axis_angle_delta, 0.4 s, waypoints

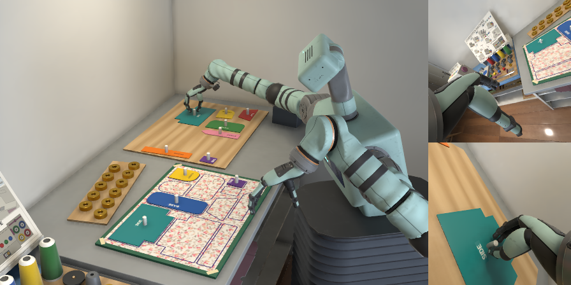R 483 -725 37, 0 0 -100, 98 -18 0, 18, tips 13 24 105, 20 55 106, 5 56 105. L 418 372 256, 0 0 -100, -100 0 0, 81, tips 13 10 103, 18 -89 104, 3 -90 105. Base. Camera 683 1300 885, -13 -89 -44, -99 14 0

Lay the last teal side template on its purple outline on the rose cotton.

right position: 0.1 0.0 -1.0; rotation: 0.02 0.99 0.12 0.4; gripper: 0.3; thumb: 0.0 0.7 0.0; index: 0.0 -1.1 0.0; middle: 0.0 -0.8 0.0
left position: 0.0 0.0 0.0; rotation: -0.93 -0.35 0.12 0.1
base: 0.0 0.0 0.0
